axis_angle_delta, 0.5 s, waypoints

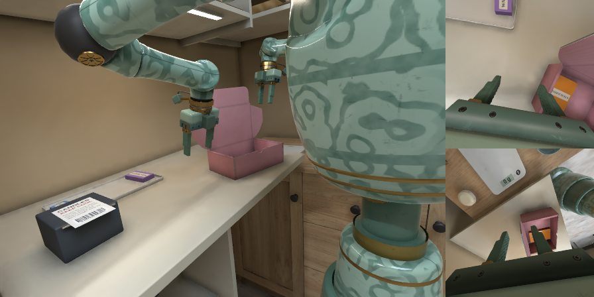R 570 -139 1079, -6 23 -97, -99 -13 3, 46. L 424 234 979, 27 9 -96, 33 -94 1, 77. Base. Camera -232 472 1145, 87 -43 -25, -46 -88 -10

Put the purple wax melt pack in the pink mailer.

right position: 0.1 -0.1 0.0
left position: 7.3 9.7 -1.0; rotation: 0.01 -0.03 1.00 6.5; gripper: 6.9
base: 0.0 0.0 0.0
